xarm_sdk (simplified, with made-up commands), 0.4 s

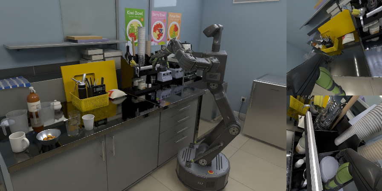R 682 -445 277, 12 -9 -99, 94 33 9, 58, tips 15 -5 125, 15 93 126, 6 44 67, -10 42 59, -22 41 53. L 427 227 390, 0 0 -100, -100 0 0, 96, tips 15 12 123, 21 -106 124, 4 -106 125, -13 -107 122, -28 -104 102. Base. Camera 64 1786 707, 29 -90 -33, -95 -32 2
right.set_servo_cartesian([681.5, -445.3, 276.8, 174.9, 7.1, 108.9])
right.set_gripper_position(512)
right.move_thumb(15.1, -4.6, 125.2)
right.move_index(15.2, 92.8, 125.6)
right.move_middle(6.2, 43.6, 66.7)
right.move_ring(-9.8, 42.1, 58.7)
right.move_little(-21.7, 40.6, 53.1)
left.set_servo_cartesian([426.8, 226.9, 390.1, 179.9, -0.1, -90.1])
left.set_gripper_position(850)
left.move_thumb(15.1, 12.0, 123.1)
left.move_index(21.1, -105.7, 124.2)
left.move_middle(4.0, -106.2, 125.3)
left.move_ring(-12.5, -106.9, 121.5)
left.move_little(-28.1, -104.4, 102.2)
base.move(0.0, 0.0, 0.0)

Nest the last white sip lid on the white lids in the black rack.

right.set_servo_cartesian([681.7, -446.0, 276.3, 174.9, 7.1, 108.9])
right.set_gripper_position(557)
right.move_thumb(15.2, -7.6, 124.1)
right.move_index(15.2, 98.7, 125.6)
right.move_middle(6.2, 43.6, 68.1)
right.move_ring(-9.9, 42.2, 59.6)
right.move_little(-21.6, 40.6, 54.1)
left.set_servo_cartesian([427.1, 226.7, 390.1, 179.9, -0.1, -90.1])
base.move(0.0, -0.1, 0.0)
